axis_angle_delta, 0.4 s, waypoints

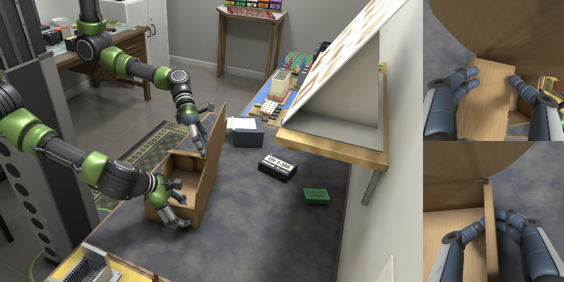R 540 -120 28, 62 9 -78, 15 -99 1, 3, tips 0 -12 143, 12 9 144, -12 8 145. L 504 84 123, 54 -25 -80, 24 -87 44, 51, tips 0 35 146, 12 -34 147, -12 -32 146. Base. Camera 814 -631 691, -30 77 -57, 92 39 3

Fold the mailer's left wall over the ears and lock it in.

right position: -0.2 -0.1 -0.8; rotation: -0.69 0.53 -0.49 0.1; gripper: 0.0; thumb: 0.0 1.8 -0.9; index: 0.0 -1.5 -0.7; middle: 0.0 -1.4 -0.6
left position: 0.2 0.5 -0.4; rotation: 0.84 0.19 -0.51 14.5; gripper: 7.3; thumb: 0.0 1.0 -0.1; index: 0.0 -0.9 0.0; middle: 0.0 -1.3 0.0
base: 0.0 0.0 0.0
